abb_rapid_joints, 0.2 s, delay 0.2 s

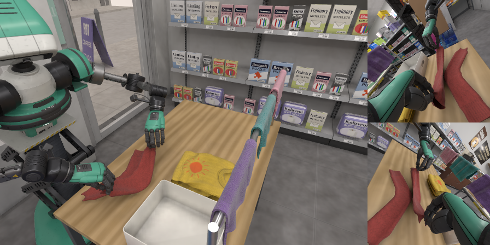R joints 73 61 -62 110 88 -50 -15, 536 -127 102, 10 15 -98, 54 83 18, 0, tips 15 44 122, 20 56 124, 4 56 124, -13 53 121, -27 55 109. L joints 61 49 -43 101 89 -65 -30, 550 128 102, 6 -16 -99, -41 90 -17, 0, tips 16 -43 122, 21 -57 125, 4 -55 124, -13 -52 122, -28 -54 110. Torso joints 170. Base. Camera 1003 -428 666, -40 74 -55, 88 47 -2
T_ROB_R: MoveAbsJ [72.8,60.7,-62.3,110.3,88.1,-49.8,-15.1], vmax, fine, tool0;
T_ROB_R: g_MoveTo 0.0;
T_ROB_R: Set_thumb [15.1,43.6,121.5];
T_ROB_R: Set_index [20.5,55.9,124.2];
T_ROB_R: Set_middle [4.3,55.7,124.2];
T_ROB_R: Set_ring [-12.6,53.3,121.4];
T_ROB_R: Set_little [-27.1,55.4,109.5];
T_ROB_L: MoveAbsJ [60.8,49.4,-43.3,101.1,89.0,-65.0,-30.2], vmax, fine, tool0;
T_ROB_L: g_MoveTo 0.0;
T_ROB_L: Set_thumb [15.8,-43.2,122.0];
T_ROB_L: Set_index [21.2,-56.6,125.0];
T_ROB_L: Set_middle [4.0,-54.7,123.8];
T_ROB_L: Set_ring [-12.7,-52.2,121.6];
T_ROB_L: Set_little [-27.7,-54.2,109.6];
Set_torso [170.3];
Set_base [0.0,0.0,0.0];

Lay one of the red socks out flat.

T_ROB_R: MoveAbsJ [73.3,62.9,-61.3,114.3,87.9,-50.7,-12.2], vmax, fine, tool0;
T_ROB_R: Set_thumb [15.8,46.1,120.6];
T_ROB_R: Set_index [21.0,53.2,123.3];
T_ROB_R: Set_middle [4.3,56.2,124.2];
T_ROB_R: Set_ring [-12.6,53.9,121.4];
T_ROB_R: Set_little [-27.2,55.3,109.5];
T_ROB_L: MoveAbsJ [60.6,51.6,-42.1,104.6,89.8,-65.8,-28.1], vmax, fine, tool0;
T_ROB_L: Set_thumb [16.5,-47.9,120.2];
T_ROB_L: Set_index [20.6,-51.8,123.8];
T_ROB_L: Set_middle [4.0,-54.3,123.6];
T_ROB_L: Set_ring [-12.7,-52.9,121.6];
T_ROB_L: Set_little [-27.6,-54.5,109.6];
